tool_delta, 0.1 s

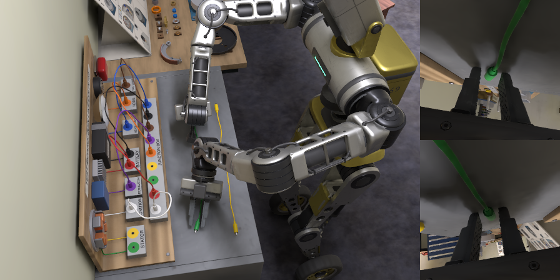R -77 1157 991, -12 67 73, -99 0 -16, 23. L -48 1157 568, -14 67 -73, 98 0 -19, 23. Base. Camera 1174, -1 81 59, 100 1 0

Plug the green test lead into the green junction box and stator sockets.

R502500502500500500500 L501501502
